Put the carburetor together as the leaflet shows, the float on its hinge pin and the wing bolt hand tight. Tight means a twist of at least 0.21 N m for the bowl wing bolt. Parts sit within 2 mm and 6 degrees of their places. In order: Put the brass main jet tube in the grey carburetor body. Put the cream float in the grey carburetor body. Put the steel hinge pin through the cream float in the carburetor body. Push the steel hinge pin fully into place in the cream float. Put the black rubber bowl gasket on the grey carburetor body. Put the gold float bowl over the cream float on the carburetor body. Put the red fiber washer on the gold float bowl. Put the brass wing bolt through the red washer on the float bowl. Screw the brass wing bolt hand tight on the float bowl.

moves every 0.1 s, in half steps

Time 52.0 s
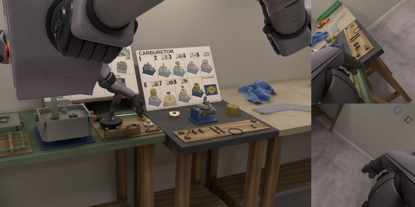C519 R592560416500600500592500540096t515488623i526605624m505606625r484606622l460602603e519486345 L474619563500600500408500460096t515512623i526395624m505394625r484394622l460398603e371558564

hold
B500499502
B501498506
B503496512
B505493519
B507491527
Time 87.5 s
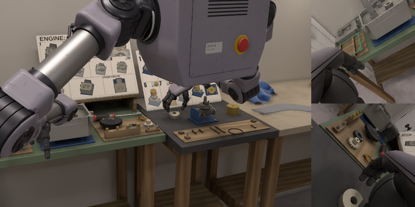C519 R524639641485597518408493462060t515510624i524584625m505585625r489540566l473538559e581592570 L418619495500600500556500417096t515512623i526395624m505394625r484394622l460398603e437559394

hold
hold
R500512502502500500500
R501522504
R499524504
R497518504
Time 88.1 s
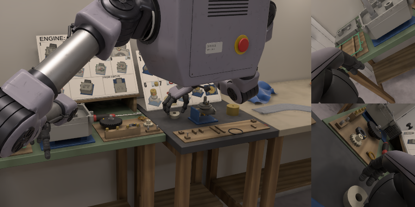C519 R524642642485597519408493462060t515510624i524584625m505585625r489540566l473538559e580593570 L418619495500600500556500417096t515512623i526395624m505394625r484394622l460398603e437559394

R496516502
R498514502
R498508502
hold
R500500500
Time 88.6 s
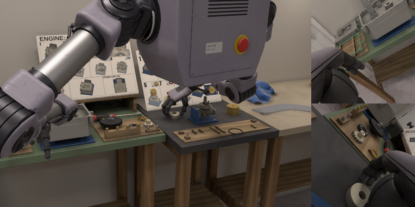C519 R524645642485597519408493462060t515510624i524584625m505585625r489540566l473538559e578593570 L418619495500600500556500417096t515512623i526395624m505394625r484394622l460398603e437559394

Rt500501500i500498500m500498500
Rt500505500i499495500m500495500
Rt500508500i499492500m500492500
Rt500510500i499490500m500490500
Rt500504500i500495500m500495500
Rt500498500i500501500m500495500
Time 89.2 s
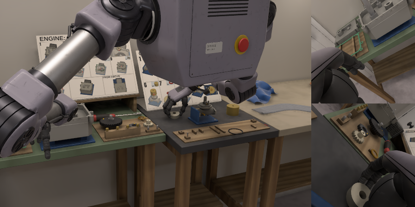C519 R524645642485597519408493462044t515517625i523575625m505575626r489540566l473538559e578593570 L418619495500600500556500417096t515512623i526395624m505394625r484394622l460398603e437559394

Rt500503499i500499500m500499499
Rt501509499i500496500m500497499r500500497l500500498
Rt501510499m500498499
Rt500510499i500495499m500495499r500500497l500500497
Rr500500497
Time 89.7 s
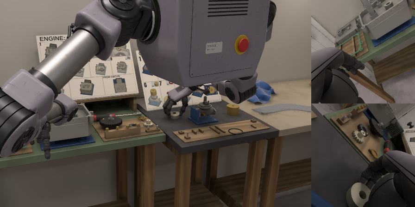C519 R524645642485597519408494462042t515518624i523575626m505575625r489540563l473538557e578593570 L418619495500600500556500417096t515512623i526395624m505394625r484394622l460398603e437559394

Rl500500498
R500498500t501509499r500500497l500500498
R500494500
R500486500r500501497l500501498
R500474500
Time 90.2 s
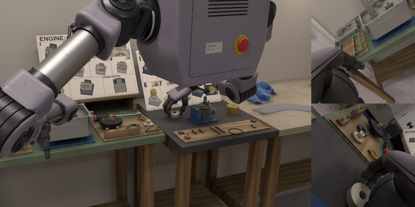C519 R524644642485597519408494462042t515517624i523574625m505574625r488541559l473538554e578593570 L418619495500600500556500417096t515512623i526395624m505394625r484394622l460398603e437559394

R500464500r500501498l500501498
R500466500
R500472500
R500484500r500501499l500501499
hold
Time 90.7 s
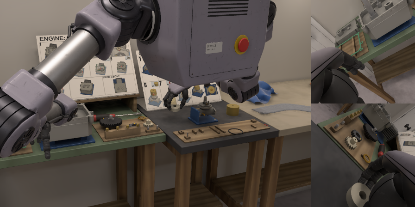C519 R524636642485597519408494462042t515517624i523574625m505574625r488542556l472539552e580592570 L418619495500600500556500417096t515512623i526395624m505394625r484394622l460398603e437559394

hold
R500500500
R500498500
R502494500500508500500
R506492497500518502500
R509486495501530504500
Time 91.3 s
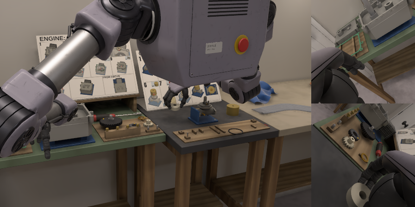C519 R524635642486597520406493467042t515517624i523574625m505574625r488543556l472540551e582593569 L418619495500600500556500417096t515512623i526395624m505394625r484394622l460398603e437559394

R511482495499536504500
R513480494499540506500
R514480496499542506500
R513482494499542506500
R511480495499542506500
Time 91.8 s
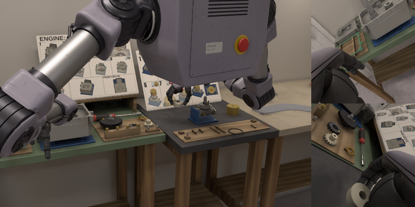C519 R528630641489597523401489502042t515517624i523574625m505574625r488543556l472540551e593595561 L418619495500600500556500417096t515512623i526395624m505394625r484394622l460398603e436559394

R513480494501542506500
R514480496501542506500
R512478497499542506500
R511480495499542506500
R511480495499544506500
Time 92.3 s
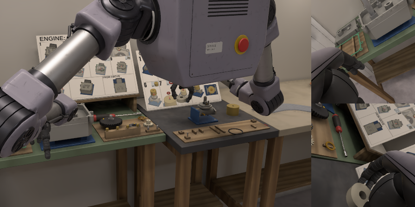C519 R531625640493597525409484539042t515517624i523574625m505574625r488543556l472540551e597598552 L418619495500600500556500417096t515512623i526395624m505394625r484394622l460398603e437559394

R511480495499542504500
R512478497501542504500
R512480497501542504500
R513482494499542504500
R512480497499542506500
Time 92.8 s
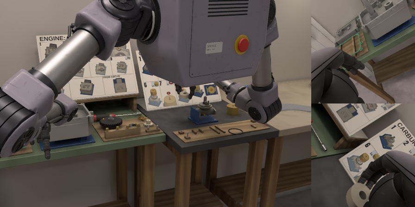C519 R535620639499597526431480570042t515517624i523574625m505574625r488543556l472540551e593602544 L418619495500600500556500417096t515512623i526395624m505394625r484394622l460398603e437559394

R512480497499542506500
R511480495499542504500
R512478497499542504500
R512480497499542504500
R512480497499542504500
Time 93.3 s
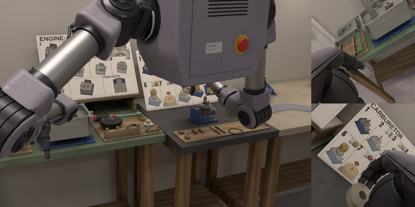C519 R538614638503597524463478590042t515517624i523574625m505574625r488543556l472540551e583605539 L418619495500600500556500417096t515512623i526395624m505394625r484394622l460398603e437559394

R512480497499544504500
R512478497499544504500
R512480497499542504500
R514484496499542504500
R516488498499540504500
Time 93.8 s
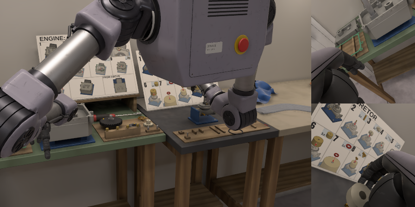C519 R541609636506597522500478598042t515517624i523574625m505574625r488543556l472540551e571606538 L418619495500600500556500417096t515512623i526395624m505394625r484394622l460398603e437559394

R520492497499542504500
R522498497499542504500
R524506499499542504500
R526512499499542504500
R528516500499542504500
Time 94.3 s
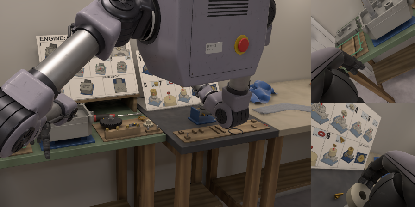C519 R548609636509598518537480591042t515517624i523574625m505574625r488543556l472540551e565606540 L418619495500600500556500417096t515512623i526395624m505394625r484394622l460398603e437559394

R530518498499542504500
R530518500499542504500
R528518500499540504500
R522516501498532502500
R518516500498524502500
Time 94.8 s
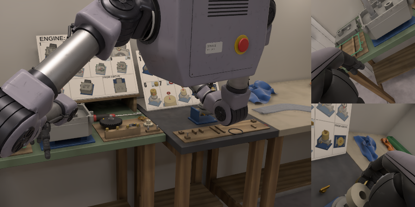C519 R555614635511599513567483572042t515517624i523574625m505574625r488543556l472540551e565605544 L418619495500600500556500417096t515512623i526395624m505394625r484394622l460398603e437559394

R510518499498514502500
R506522499
R502516500500502500500
hold
hold
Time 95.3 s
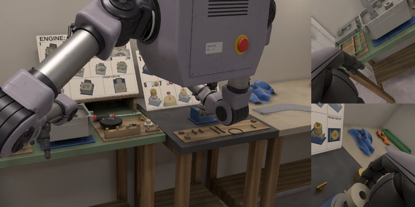C519 R556618635510599512572484567042t515517624i523574625m505574625r488543556l472540551e566605544 L418619495500600500556500417096t515512623i526395624m505394625r484394622l460398603e437559394

hold
R500500500498500498500
R498502502
R498506502498502498500
R500508500
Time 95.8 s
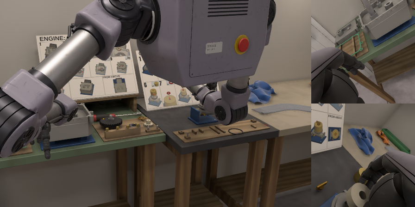C519 R556618635512599510572484567042t515517624i523574625m505574625r488543556l472540551e565604545 L418619495500600500556500417096t515512623i526395624m505394625r484394622l460398603e437559394

R500510500500500498500
R500510500
R500510500
R500510500
R500510500
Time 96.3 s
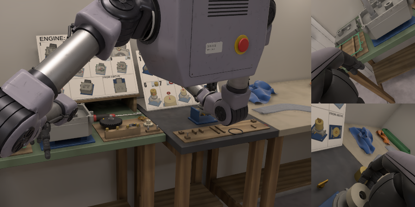C519 R556621635512599511572484567042t515517624i523574625m505574625r488543556l472540551e566605544 L418619495500600500556500417096t515512623i526395624m505394625r484394622l460398603e437559394

R500512500
R500512500
R500510500
R500510500
R500508500
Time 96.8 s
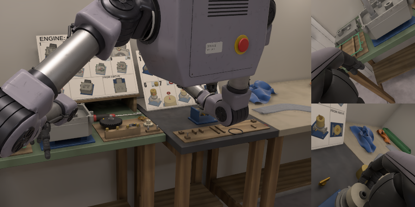C519 R556624635512599511572484567042t515517624i523574625m505574625r488543556l472540551e566605543 L418619495500600500556500417096t515512623i526395624m505394625r484394622l460398603e437559394

R500506500
hold
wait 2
Rt501505500i500498500m500498500
Rt501500500i500499500m500499500
Rt500499500i500501500m500501500
